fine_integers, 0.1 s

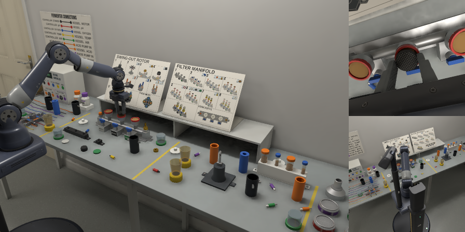R 584 -223 133, 0 0 -100, 0 -100 0, 38. Base. Camera -586 -1347 853, 76 49 -43, 54 -84 -1
58449,-22337,13348,31403,-70,46,3824,0,0,0

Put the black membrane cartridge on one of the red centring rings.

58408,-22347,12467,31400,-71,56,2865,-1,19,1
